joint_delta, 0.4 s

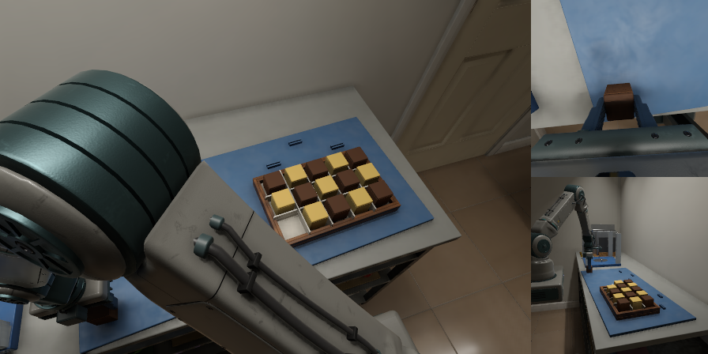R joints -43 41 14 107 -17 34 70, 356 397 55, 0 -1 -100, -4 -100 1, 42. Torso joints 536. Base. Camera 130 134 696, 54 -18 -82, -31 -95 1

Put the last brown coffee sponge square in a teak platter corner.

R508481510501503519497497 B500500500
